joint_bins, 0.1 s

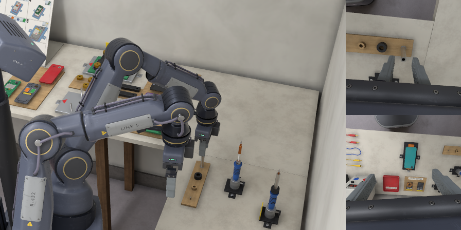R joints 94 -50 100 68 30 103 16, 374 49 1163, 0 0 -100, 0 100 0, 110. L joints 28 26 -1 89 -20 56 -28, 438 461 892, 1 0 -100, 15 99 0, 33. Torso joints 474. Base. Camera 452 -968 2181, -7 78 -63, 99 12 4

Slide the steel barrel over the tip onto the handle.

128 128 128 128 128 128 128 255 129 132 127 130 127 123 129 77 128 128 128 128
